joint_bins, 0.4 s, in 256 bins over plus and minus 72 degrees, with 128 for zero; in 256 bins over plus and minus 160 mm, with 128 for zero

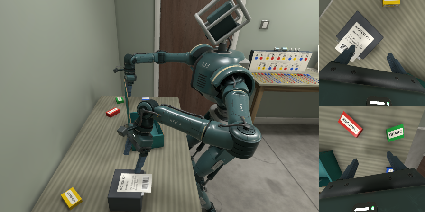R joints 78 42 -73 94 78 -93 36, 519 -202 118, 12 4 -99, 23 -97 -1, 84. L joints 69 74 -68 109 67 -85 59, 472 406 121, 30 17 -94, 42 -91 -3, 94. Torso joints 350. Base. Camera 431 915 635, -9 -87 -49, -100 9 2

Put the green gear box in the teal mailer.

127 127 127 95 127 138 93 195 133 101 128 83 111 134 124 217 128 128 128 128
